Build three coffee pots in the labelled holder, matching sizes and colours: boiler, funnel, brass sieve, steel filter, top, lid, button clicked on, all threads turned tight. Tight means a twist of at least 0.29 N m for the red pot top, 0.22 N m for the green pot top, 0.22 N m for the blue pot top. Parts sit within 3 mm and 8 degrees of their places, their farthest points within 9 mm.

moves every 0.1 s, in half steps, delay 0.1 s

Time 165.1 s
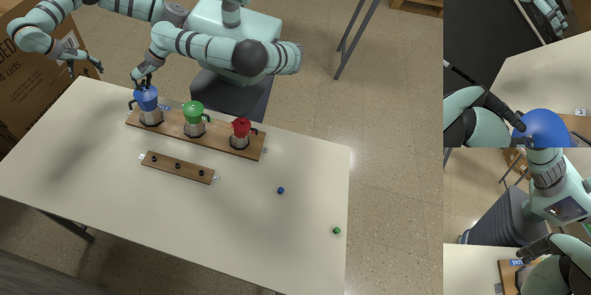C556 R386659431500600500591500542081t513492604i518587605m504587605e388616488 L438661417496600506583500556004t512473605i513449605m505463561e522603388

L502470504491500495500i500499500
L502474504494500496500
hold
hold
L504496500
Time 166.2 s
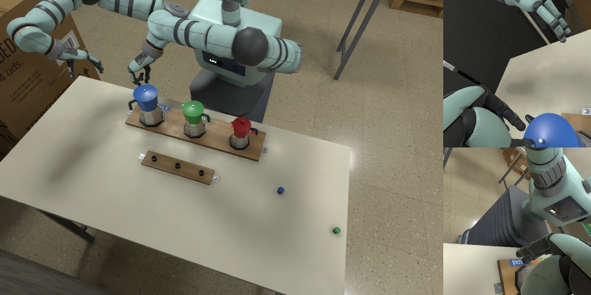C556 R387659430500600500590500543081t513492604i518587605m504587605e389616485 L439655417500600500583500556006t512474605i513448605m506463562e525598392

B492514548
B490517558
B488519564
B488519564
B490517559
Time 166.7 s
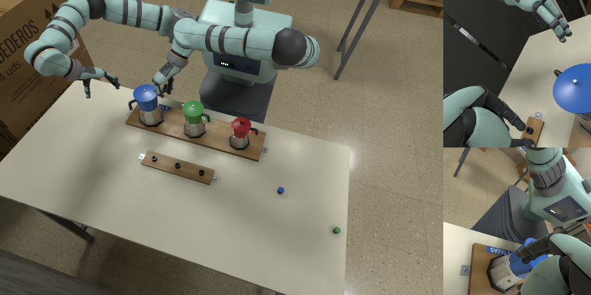C556 R409659407500600500581500559081t513492604i518587605m504587605e400616463 L462655404499600501571500570006t512474605i513448605m506463562e549598394

B492514550
B494510536
B497505518
hold
hold
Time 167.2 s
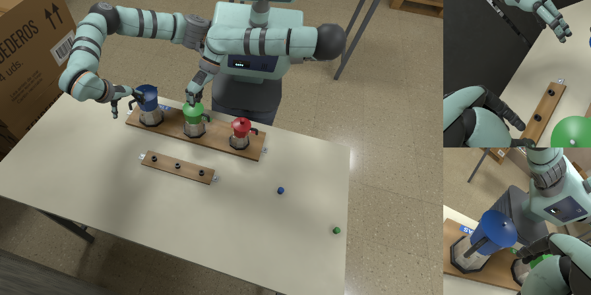C556 R431659391500600500570500571081t513492604i518587605m504587605e413616445 L485655396499600500559500581006t512474605i513448605m506463562e571598401

hold
hold
hold
hold
Ri499501500m500493500
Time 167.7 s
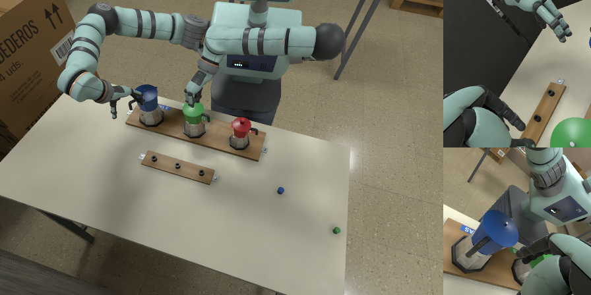C556 R430659391500600500571500571081t513492604i518587605m504587605e413616445 L484655396499600500559500581006t512474605i513448605m506463562e571598401

Rt500499500i497501500m500471493
Rt500498499i496502499m501454474
Ri496502499m502459460
Rm502477465
hold
